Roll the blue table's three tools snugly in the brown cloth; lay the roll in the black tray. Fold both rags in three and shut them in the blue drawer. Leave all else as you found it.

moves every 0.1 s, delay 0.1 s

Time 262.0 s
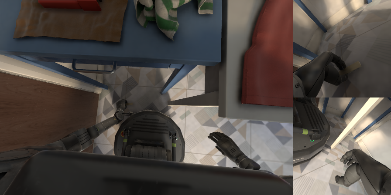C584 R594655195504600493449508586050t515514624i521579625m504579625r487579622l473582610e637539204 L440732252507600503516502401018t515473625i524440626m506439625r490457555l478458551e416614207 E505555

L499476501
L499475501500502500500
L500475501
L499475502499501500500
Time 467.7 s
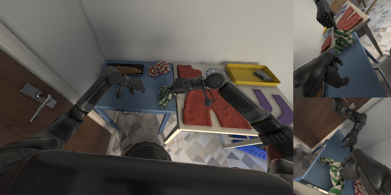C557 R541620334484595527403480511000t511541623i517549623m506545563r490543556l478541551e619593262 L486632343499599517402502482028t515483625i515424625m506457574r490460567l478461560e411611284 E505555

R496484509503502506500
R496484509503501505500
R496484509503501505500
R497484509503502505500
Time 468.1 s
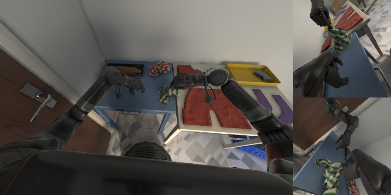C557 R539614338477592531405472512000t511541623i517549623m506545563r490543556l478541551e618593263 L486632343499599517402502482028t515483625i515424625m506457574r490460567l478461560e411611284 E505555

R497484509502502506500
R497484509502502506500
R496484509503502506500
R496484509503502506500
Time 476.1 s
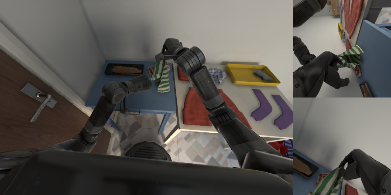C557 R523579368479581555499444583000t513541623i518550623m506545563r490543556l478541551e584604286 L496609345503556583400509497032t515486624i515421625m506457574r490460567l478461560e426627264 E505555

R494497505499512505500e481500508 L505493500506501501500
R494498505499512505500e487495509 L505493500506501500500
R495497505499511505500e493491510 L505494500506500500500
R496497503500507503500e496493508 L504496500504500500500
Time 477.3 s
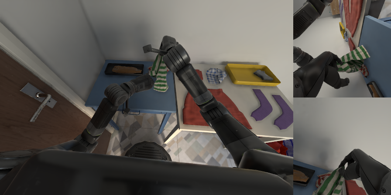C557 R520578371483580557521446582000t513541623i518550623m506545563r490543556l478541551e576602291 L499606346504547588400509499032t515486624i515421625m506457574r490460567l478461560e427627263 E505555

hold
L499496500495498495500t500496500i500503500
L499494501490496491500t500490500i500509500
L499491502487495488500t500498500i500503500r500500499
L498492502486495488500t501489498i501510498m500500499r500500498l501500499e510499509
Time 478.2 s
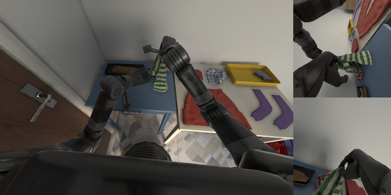C557 R520578371483580557521446582000t513541623i518550623m506545563r490543556l478541551e576602291 L498602347509568573406530484018t515476624i515430625m506456574r490460565l479461559e431627267 E505555

L498492502487495488500t500499500i500501500m500500501r500500501l500500501e499495511
L497492502487495488500t500501500i500499500m500500501e499495510
L497492502486495488500i499497501m500500501r500500501e498495510
L498492502486494488500e496494511
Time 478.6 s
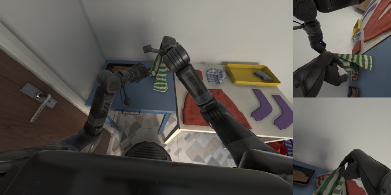C557 R520578371483580557521446582000t513541623i518550623m506545563r490543556l478541551e576602291 L497600347516578560413541471013t515473624i516433625m506456575r490460566l479461560e432625271 E505555

L498492502486494488500
L498493503487495488500
L501495505488496489500e502497507
R501499499 L504497507490496490500e496495509
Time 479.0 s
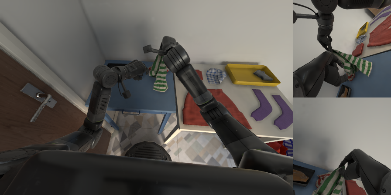C557 R520578371483580557521446582000t513541623i518550623m506545563r490543556l478541551e576602291 L497598348526585546423547456014t515473624i515433625m506456575r490460566l479461560e432624275 E505555

L505497509490496490500e499496509
L506497509490497490500e506498507
L507497509491497490500e504497507
L507497509491497490500e498495507
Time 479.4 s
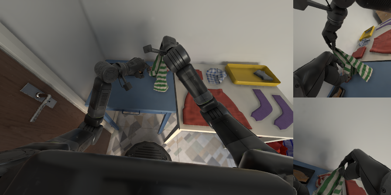C557 R520578371483580557521446582000t513541623i518550623m506545563r490543556l478541551e576602291 L499597352536587535432550446014t515473624i515433625m506456575r490460566l479461560e433622278 E505555

L506498509491497490500e498496507
L505498509491497490500e499495507
L506498509491497490500e498495507
L506497509490497491500e500495507
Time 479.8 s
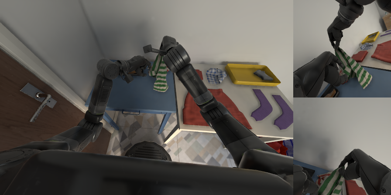C557 R520578371483580557521446582000t513541623i518550623m506545563r490543556l478541551e576602291 L502597355546585526442551437014t515473624i515433625m506456575r490460566l479461560e432620281 E505555

L506498509490497491500e505498505
L506498509491496490500e504498505
L507498509491496490500e499497505
L506499508491497491500e500497505
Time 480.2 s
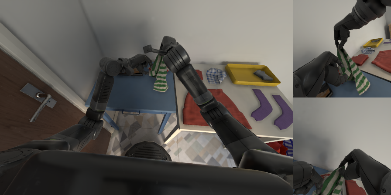C557 R520578371483580557521446582000t513541623i518550623m506545563r490543556l478541551e576602291 L505596359556581517451549428014t515473624i515433625m506456575r490460566l479461560e433619283 E505555

L506501506494498494500e504499502
L506505503e505501499
L507507502e501501499
L507508501e497500500
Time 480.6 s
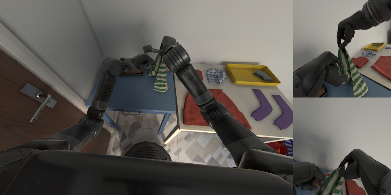C557 R520578371483580557521446582000t513541623i518550623m506545563r490543556l478541551e576602291 L507598361561578513456547423014t515473624i515433625m506456575r490460566l479461560e434618284 E505555

L507507502e495498501
L506507501e495498501
Le496499501
L502501499
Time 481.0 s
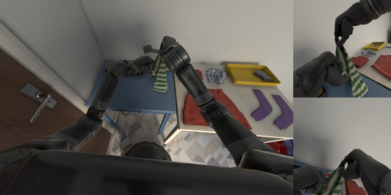C557 R520578371483580557521446582000t513541623i518550623m506545563r490543556l478541551e576602291 L510601362561578513456547423014t515473624i515433625m506456575r490460566l479461560e432618284 E505555

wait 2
L500499499
hold
L500501500
L500503500
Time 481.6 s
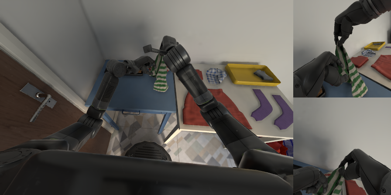C557 R520578371483580557521446582000t513541623i518550623m506545563r490543556l478541551e576602291 L510601362561578513456547423014t515473624i515433625m506456575r490460566l479461560e432618284 E505555

L501505501
L501505501
L501505501
L501506500
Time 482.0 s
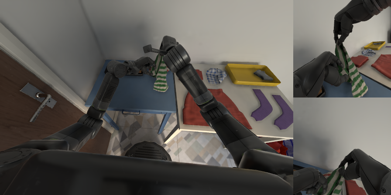C557 R520578371483580557521446582000t513541623i518550623m506545563r490543556l478541551e576602291 L510603363561578513456547423014t515473624i515433625m506456575r490460566l479461560e432618284 E505555

L500506500
L500506499
L500506499
L500506499
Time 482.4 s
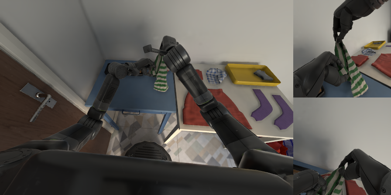C557 R520578371483580557521446582000t513541623i518550623m506545563r490543556l478541551e576602291 L510605363561578513456547423014t515473624i515433625m506456575r490460566l479461560e432619283 E505555

L500506499
L500506499
L500505499
hold
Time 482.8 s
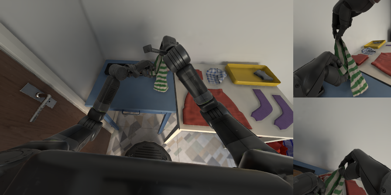C557 R520578371483580557521446582000t513541623i518550623m506545563r490543556l478541551e576602291 L510608363561578513456547423014t515473624i515433625m506456575r490460566l479461560e432620282 E505555

hold
hold
L500498500t500499500i500502500
L501498500t500491498i501509498m500500498r500500498l500499498
L501498501t500496500i500505500m500500499r499500500l500500499
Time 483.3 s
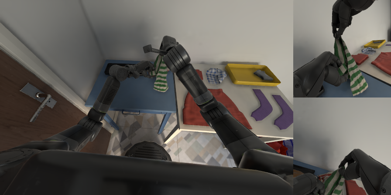C557 R520578371483580557521446582000t513541623i518550623m506545563r490543556l478541551e576602291 L510609363561578513456547423012t515473624i515434625m506456575r490460566l479461560e432620281 E505555

L502498501t500498501i500503501r500500501
L501497501t500500501i500502501m500500501r500500501l500500501
L501497501t500497500i500505500
L501497501t500495500i501507500
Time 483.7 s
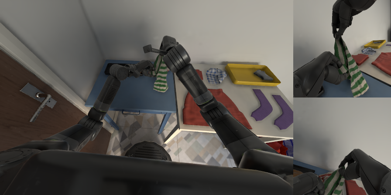C557 R520578371483580557521446582000t513541623i518550623m506545563r490543556l478541551e576602291 L511609364561578513456547423005t515468624i516440626m506456574r490460566l479461559e432619282 E505555

Li501506500
L501498500t500496500i501507499
L501498500t500496500i501506499
L501498500t500496500i501505499
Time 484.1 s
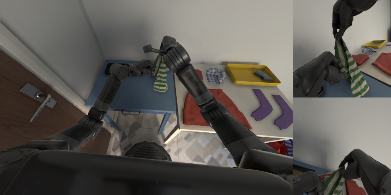C557 R520578371483580557521446582000t513541623i518550623m506545563r490543556l478541551e576602291 L511608365561578513456547423000t515463624i517448626m506456574r490460566l478461560e432619283 E505555

Lt500494500i501505499
Lt500493499
Lt500493498
Lt502480492i503520492m500500498r500500498l501500498
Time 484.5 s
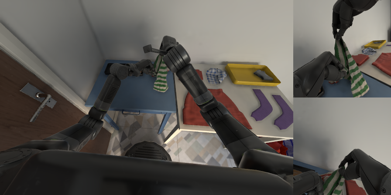C557 R520578371483580557521446582000t513541623i518550623m506545563r490543556l478541551e576602291 L511608365561578513456547423000t515462625i517447626m506456574r490460566l478461560e433619283 E505555

Lt504468484i506532483m500500497r500500497
Lt505461479i508537477m500500497r500500497l501500497
Lm500500497r500500497
Lm500500497r500500497l501500498
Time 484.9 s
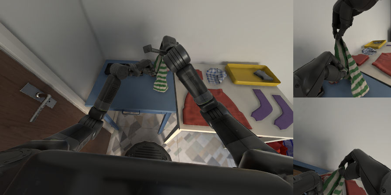C557 R520578371483580557521446582000t513541623i518550623m506545563r490543556l478541551e576602291 L511608365561578513456547423000t515462625i517448626m506456571r490460563l479461557e433619283 E505555

Lt505462480i508537478m500500497r500500497l500500498
Lm500500497r500500497l500500498
Lm500500497r500500497l500500498
Lm500500497r500499497l500499498
Lm500500497l500499498
hold
Lm500499498r500499499l500499499
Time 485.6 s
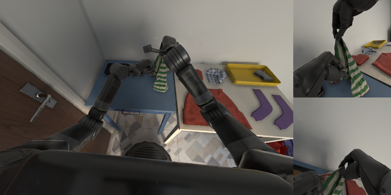C557 R520578371483580557521446582000t513541623i518550623m506545563r490543556l478541551e576602291 L511608365561578513456547423000t515462625i517448626m506456564r490459557l479460552e433619283 E505555

Ll500499499
L498499498r499499499
L496498497r499499499l500499499
L495497496499500499500
L495497495r500499499
L495497495500499499500
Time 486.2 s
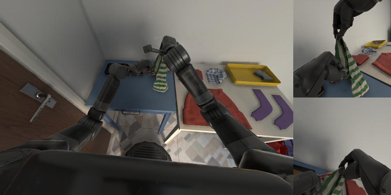C557 R520578371483580557521446582000t513541623i518550623m506545563r490543556l478541551e576602291 L510608364562578513457547423000t515462625i517448626m506455563r490458556l478458551e432619283 E505555

L495497495r500499500
L495497496500499500500
L495498496
L495498496
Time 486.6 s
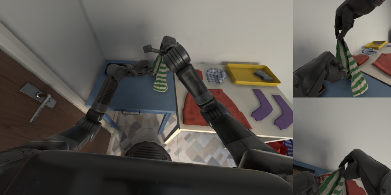C557 R520578371483580557521446582000t513541623i518550623m506545563r490543556l478541551e576602291 L508607363562577513458547423000t515462625i517448626m506455563r490457556l478458551e430620281 E505555

L495497495499499499500
L495497495
L495497496
L495497496
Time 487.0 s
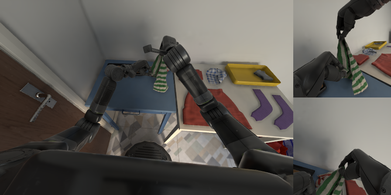C557 R520578371483580557521446582000t513541623i518550623m506545563r490543556l478541551e576602291 L506606361562577513459547421000t515462625i517448626m506455563r490457556l478458551e429620280 E505555

L495497496500500499500
L495498495500499499500
L496497496
R501499498500500501500 L496496497
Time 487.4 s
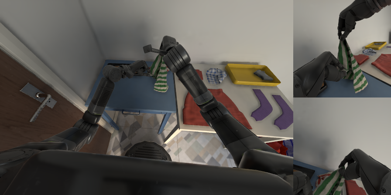C557 R520578371483580557521446582000t513541623i518550623m506545563r490543556l478541551e576602291 L504606360563576513460547421000t515462625i517448626m506455563r490457556l478458551e427620278 E505555

R501499498500499501500 L495495499
R501499499500498501500 L495495500
L495495500500499499500
R501499499500499501500 L496495500
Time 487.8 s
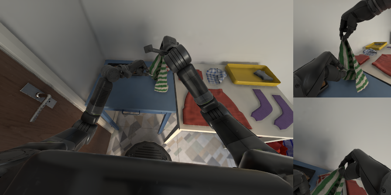C557 R520578371482580557521447582000t513541623i518550623m506545563r490543556l478541551e576602290 L502604360563576514460547421000t515462625i517448626m506455563r490457556l478458551e426620278 E505555

R501499498500499501500 L496495500
R501499498500498501500 L496494500
L495495500
R501499499500498500500 L495495500501499500500
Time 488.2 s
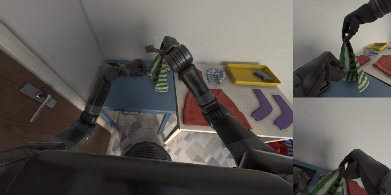C557 R520578371480580556520447583000t513541623i518550623m506545563r490543556l478541551e577602290 L500603360564576514461547421000t515462625i517448626m506455563r490457556l478458551e425620279 E505555

L495495500
R501498499500498501500 L496495500
L496495500500500499500
R501499499500499501500 L496495500
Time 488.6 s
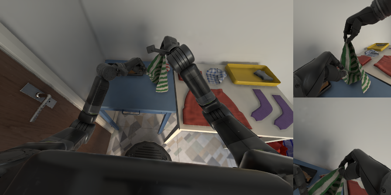C557 R520578371478580556518447583000t513541623i518550623m506545563r490543556l478541551e578602290 L498601361564576515462548421000t515462625i517448626m506455563r490457556l478458551e424619279 E505555

R501499499501499501500 L495495500500499499500
R501499499501498501500 L495494499
L495494499
R500499498500498500500 L496495500
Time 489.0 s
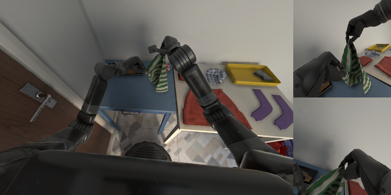C557 R520578371476579556517447583000t513541623i518550623m506545563r490543556l478541551e579603289 L496600361564575516463548420000t515462625i517448626m506455563r490457556l478458551e423619279 E505555

L496495500
R501499499500498501500 L496495500500499500500
L495494500
R501499499500498501500 L495495500501499499500
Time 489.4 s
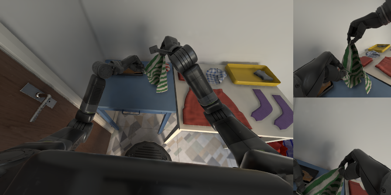C557 R520578371475579555515447583000t513541623i518550623m506545563r490543556l478541551e580603289 L495598361564575516464548420000t515462625i517448626m506455563r490457556l478458551e422618279 E505555

L495495500
R501499499500499501500 L496495499
R501499498500499501500 L496494500
R502499498500498501500 L496494500
